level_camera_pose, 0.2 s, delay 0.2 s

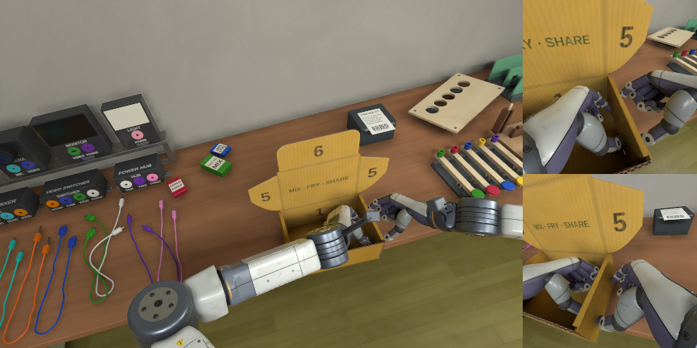R 192 691 427, -71 70 -11, -16 0 99, 46, tips 10 6 124, 13 89 125, 6 44 72, -9 41 64, -21 40 58. L 163 706 425, 60 80 9, 18 -2 -98, 33, tips 14 -14 124, 15 -81 125, 6 -43 74, -10 -41 66, -22 -39 59. Base. Camera 736, -10 73 67, 99 14 0
R548673357429570489484500599046t500500500i500500500m500500500r500500500l500500500 L541677356560580509518498402033t500500500i500500500m500500500r500500500l500500500 B500500500

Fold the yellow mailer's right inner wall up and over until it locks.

R548673358429569487481500598050t505497501i503502500r499500501l500500501 L544676358561579510519498402035t508503500i504501500
